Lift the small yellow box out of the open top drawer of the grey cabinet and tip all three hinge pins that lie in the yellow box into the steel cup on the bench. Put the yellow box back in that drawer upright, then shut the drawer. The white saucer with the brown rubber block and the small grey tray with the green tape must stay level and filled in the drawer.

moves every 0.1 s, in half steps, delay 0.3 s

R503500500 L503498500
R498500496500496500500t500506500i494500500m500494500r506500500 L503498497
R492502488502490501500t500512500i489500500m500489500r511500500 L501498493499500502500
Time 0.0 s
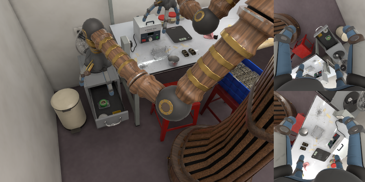C549 R537676548484599502492497600195t500390679i609500679m500609679r391500679e573618446 L457679429498599512409504458195t500610679i610500679m500390679r390500679e529627345

R481502479503480503500i489500500m500489500r511500500 L499498492
R474504471505472504500t500509500i489500500m500489500r511500500 L499498489500500503500
R470506465505468504500t500506500i489500500m500489500r511500500 L498498483
R466508462503466505500t500505500i489500500m500489500r511500500 L498498480499498504500
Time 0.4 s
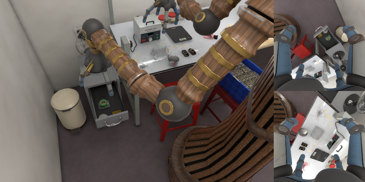C549 R534676546483599502484495599179t500401679i599500679m500599679r401500679e575620445 L457680428498599512409503458195t500610679i610500679m500390679r390500679e529627344

R465508461503466505500t500505500i489500500m500489500r511500500 L497498479
R465508461505464504500t500507500i489500500m500489500r511500500 L497498479499500504500
R464506462505464504500t500508500i489500500m500489500r511500500 L495498475498500506500
R464506462503464505500t500508500i489500500m500489500r511500500 L494498472
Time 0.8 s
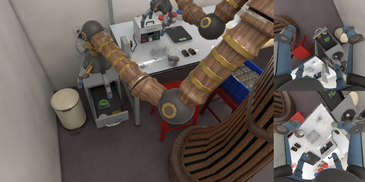C549 R526678538480598501460491591159t500408679i587500679m500587679r413500679e581623442 L455679424495599512410501457195t500610679i610500679m500390679r390500679e531628342

R465508461503464505500t500508500i489500500m500489500r511500500e511506496 L491498470499500504500
R463508460505464504500t500509500i489500500m500489500r511500500 L493498468498500506500
R462506461505464507500t500509500i488500500m500488500r512500500 L491498467498498506500
R464506462505464507500t500509500i488500500m500488500r512500500 L493498468498498506500
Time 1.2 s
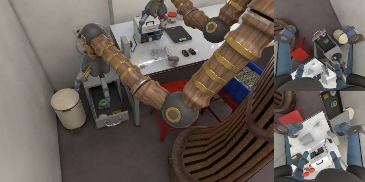C549 R517680529478597498437487576136t500418679i574500679m500574679r426500679e585625440 L453679417492599511410497457195t500610679i610500679m500390679r390500679e534629339

R465506464503464505500t500509500i488500500m500488500r512500500 L493498468498500506500
R465508461505464504500t500511500i487500500m500487500r513500500 L493498468498500506500
R465508461505464504500t500512500i487500500m500487500r513500500 L493498468498500506500
R465506461503464505500t500512500i487500500m500487500r513500500e497500503 L493498468498498506500
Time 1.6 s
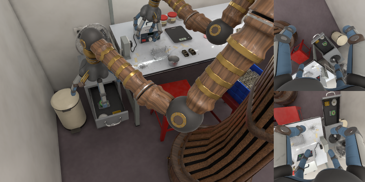C549 R508681520475597496419482555112t500429679i560500679m500560679r440500679e589628441 L450679410487599509410493457195t500610679i610500679m500390679r390500679e537630336

R464506462503464505500t500513500i487500500m500487500r513500500 L492498465498498506500
R462506461505466507500t500513500i487500500m500487500r513500500 L492498465498500506500
R464506462505466507500t500513499i487500499m500487499r513500499 L491498467498500506500
R465506461505464504500t500513499i487500499m500487499r513500499 L493498468498498506500
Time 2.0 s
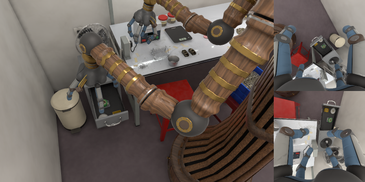C549 R499683511474596492407478530082t500444679i545500679m500545679r455500679e590628442 L448680402483598508411488456195t500610679i610500679m500390679r390500679e540631333

R465506464505464504500t500513500i487500500m500487500r513500500 L493498468498498506500
R464506462503464505500t500512500i489500500m500489500r511500500e485492503 L491498467498500506500
R465506461503464505500t500511500i495500500m500495500r505500500e482490503 L491498467498500506500
R463506460505464507500t500512500i496500500m500496500r504500500e483490504 L492498465498498506500
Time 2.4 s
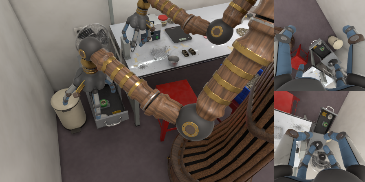C549 R491685502474596489403474503051t500460679i531500679m500531679r469500679e589629444 L445679395479597507412484456195t500610679i610500679m500390679r390500679e544631331

R464506462506464505500t500502499i494500498m500494498r506500498 L494498467498498506500
R464506462505464504500t500510495i481500491m500481491r519500491 L494498469498500506500
R464506462503466505500t500503500i499500500m500499500r501500500 L493498468498500506500
R464506462505466507500t500506498i494500497m500494497r506500497 L493498468498498506500
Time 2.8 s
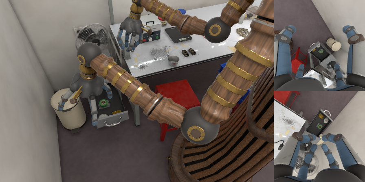C549 R482687493475596485407472475031t500473679i524500679m500524679r476500679e586627444 L442680387475597505413479456195t500610679i610500679m500390679r390500679e547632328

R463506460505464507500t500511495i486500492m500486492r514500492 L493496471498498506500
R465506461505464504500t500500502i506500503m500506503r494500503 L495496475499500504500
R464506462505464504500t500502500i498500499m500498499r502500499e466478503 L496498476499500504500
R462504461505464507500t500494505i512501506m500512506r488501506e465476502 L495500478
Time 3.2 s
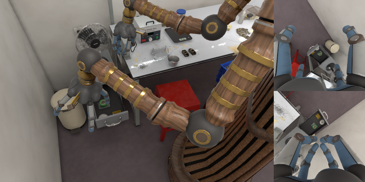C549 R473689485476595482419470450014t500480675i513500674m500513674r487500674e582625446 L440679380470595504414475455195t500610679i610500679m500390679r390500679e550632326

R463504460505464507500m500507503 L497498482499500504500
R465504464505466504500t500497502 L498496483
R468504466505468504500 L500498487
R472504472503472505500 L499498489499498502500
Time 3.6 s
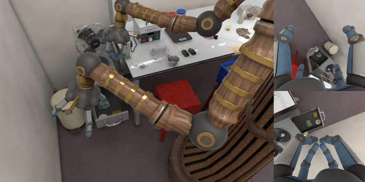C549 R464690476479596480437471429021t500478678i519500678m500519678r481500678e575620447 L438680375468595503415473456195t500610679i610500679m500390679r390500679e552632325

R479504475502478504500i501500500m500501500r499500500 L499498492
R486500483502484504500 L499496494499500502500
R492498488500490503500 L501496496
hold
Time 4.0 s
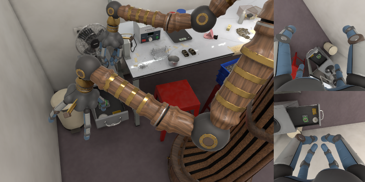C549 R457692469481596478454472416025t500477679i522500679m500522679r478500679e569616449 L437680373467594503415471455195t500610679i610500679m500390679r390500679e552632324

hold
R504498501500500500500 L504498501
hold
L504498501
L506496502
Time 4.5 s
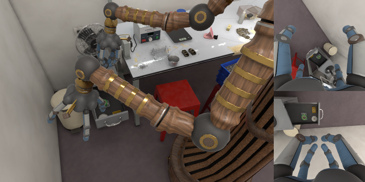C549 R456692467482596477458472414025t500477679i523500679m500523679r477500679e568615450 L437679372467594502415471456195t500610679i610500679m500390679r390500679e552632324

hold
hold
hold
R503502503 L504500501
R503510503e493504499 L504508501e495508493
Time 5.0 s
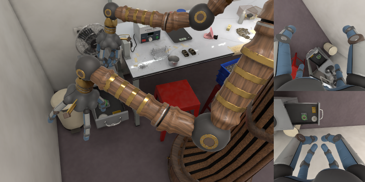C549 R456692467482596477458472414025t500477679i523500679m500523679r477500679e568615450 L437679372466594502415471456195t500610679i610500679m500390679r390500679e553633324

R503520500e493518499 L503520500e495520493
R503530500e494530501 L503530500e495532496
R503538503e495534503 L503540500e496538499
R504548501e493538505 L504548501e497540500
R504550501e495538506 L503548503e497540500
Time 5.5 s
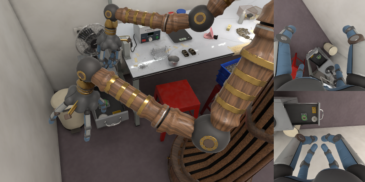C549 R456696467482596477458472414025t500477679i523500679m500523679r477500679e568619449 L437683372466594502415471456195t500610679i610500679m500390679r390500679e553637323

R503542503e493536505 L503542503e497540500
R502536501e495536503 L504538501e496538499
R503538500e495536503 L503538500e496538499
R504540501e495536503 L503538500e496538499
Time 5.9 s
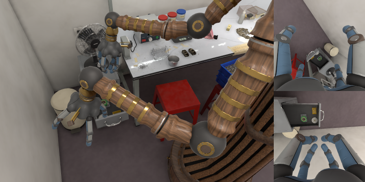C549 R456706467482596477458472414025t500477679i523500679m500523679r477500679e568629450 L437694372466594502415471456195t500610679i610500679m500390679r390500679e553646324

R504538501e494536501 L504536501e494538498
R503538500e494536501 L504538501e494538498
R503538500e495536503 L502540501e496538499
R502536501e495536503 L502536501e494538498
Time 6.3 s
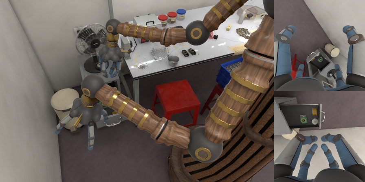C549 R456715468482596477458472414025t500477679i523500679m500523679r477500679e568638450 L438703372466594502415471456195t500610679i610500679m500390679r390500679e553655324

R503540503e495538503 L504538501e496540499
R504540501e495538503 L504540501e496540499
R504540501e495538503 L503540500e496538499
R503538500e495536503 L502538501e496538499
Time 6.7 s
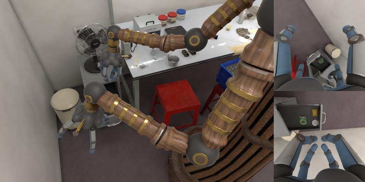C549 R456724467481596477458472414025t500477679i523500679m500523679r477500679e568647450 L437711372466594502415471456195t500610679i610500679m500390679r390500679e553665324

R503538500e495536503 L502536501e496538499
R503538500e495536503 L504536501e496538499
R502536501e494536501 L503536500e495538496
R502530501e494536501 L503532500e493538496
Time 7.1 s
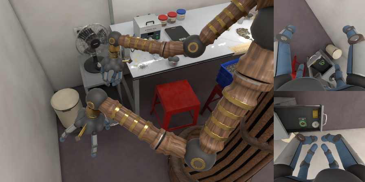C549 R456733467482596477458472414025t500477679i523500679m500523679r477500679e568656450 L437721372466594502415471456195t500610679i610500679m500390679r390500679e553674324

R503520500e496530499 L502520501e493530496
R504510501e494514501 L503508503e494514498
Le496502499
hold
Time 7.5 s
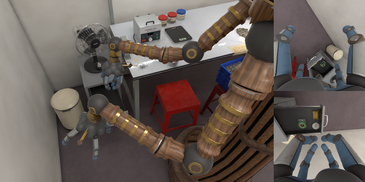C549 R456741467482596477458472414025t500477679i523500679m500523679r477500679e568664449 L438729372467594502415471456195t500610679i610500679m500390679r390500679e553682323

L503500500
hold
hold
R502502501 L503502500
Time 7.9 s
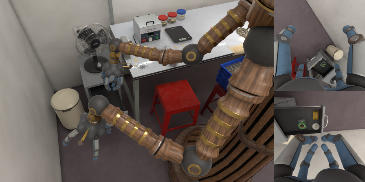C549 R456742467482596477458472414025t500477679i523500679m500523679r477500679e568665449 L438729372466594502415471456195t500610679i610500679m500390679r390500679e553682323

R502508501e495508503 L503510500e497510497
R503520500e496520502 L502520501e497522497
R503532500e496532502 L502530501e496532499
R502540501e495536503 L502538501e497538500
R503548503e496540505 L504548501e500542500
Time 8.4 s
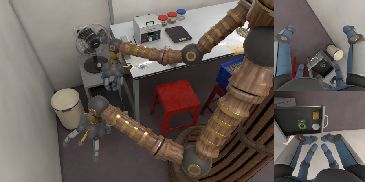C549 R456744467482596477458472414025t500477679i523500679m500523679r477500679e568667449 L438731372466594502415471456195t500610679i610500679m500390679r390500679e553685323

R504548501e496540505 L504550501e500542500
R503546500e496538505 L503546500e500542500
R503542500e495538503 L502540501e497540500
R503540500e495538503 L502538501e496540499
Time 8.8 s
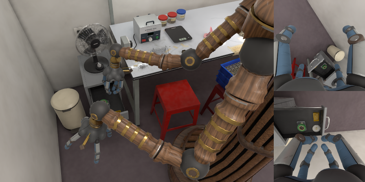C549 R456754467482596477458472414025t500477679i523500679m500523679r477500679e568676450 L438741372467594502415471456195t500610679i610500679m500390679r390500679e553694323

R503540500e496538502 L504540501e497540497
R502538501e496538502 L503538500e497540497
R502538501e496538502 L502538501e496540499
R503538500e496538502 L502538501e496540499
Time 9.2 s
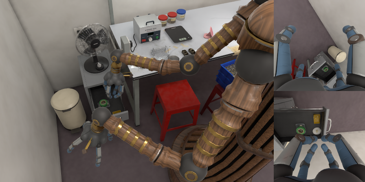C549 R456764467482596477458472414025t500477679i523500679m500523679r477500679e568686450 L438751372466594502415471456195t500610679i610500679m500390679r390500679e553703324

R503540500e496538502 L503540500e497540497
R502540501e496538502 L503538500e497540497
R503540503e495538503 L503540500e497540500
R504538501e496538502 L502538501e497540500
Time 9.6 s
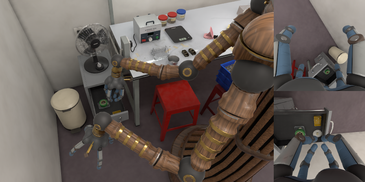C549 R456773467482596477458472414025t500477679i523500679m500523679r477500679e568695450 L438760372466594502415471456195t500610679i610500679m500390679r390500679e553713323

R503540500e496538502 L502540501e496540499
R502540501e495538503 L502540501e497540497
R502540501e496538505 L503540500e498540499
R503536500e496538502 L503536500e497538497
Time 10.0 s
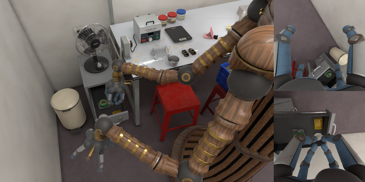C549 R456782467482596477458472414025t500477679i523500679m500523679r477500679e568704450 L438769372466594502415471456195t500610679i610500679m500390679r390500679e553722324

R503528500e496538499 L503526503e495538496
R502516501e496526499 L502516501e494526498
Le496510499
hold
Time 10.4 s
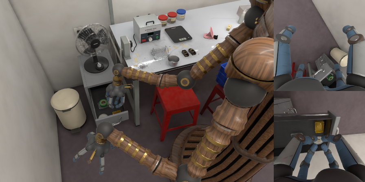C549 R456791467482596477458472414025t500477679i523500679m500523679r477500679e568713449 L438778372466594502415471456195t500610679i610500679m500390679r390500679e553731323

R503500500
hold
hold
R497514500
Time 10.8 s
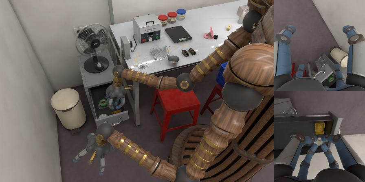C549 R456792467482596477458472414025t500477679i523500679m500523679r477500679e568715449 L438779372466594502415471456195t500610679i610500679m500390679r390500679e552732323

R492528501502500501500
R487542500
R484550497
R486550499
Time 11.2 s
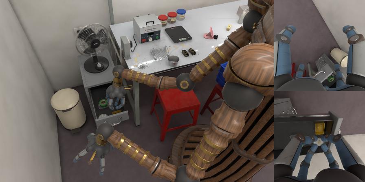C549 R455794467482596478458472414025t500477679i523500679m500523679r477500679e567714451 L438779372467594502415471456195t500610679i610500679m500390679r390500679e552732323

R491544498
R497532500
R502526501
R503520500
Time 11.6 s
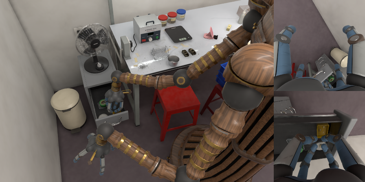C549 R452805467482596478458472414025t500477679i523500679m500523679r477500679e562710456 L437779372467594502415471456195t500610679i610500679m500390679r390500679e552732323

R503516500
hold
hold
Rt500502500i498500500m500498500r503500500
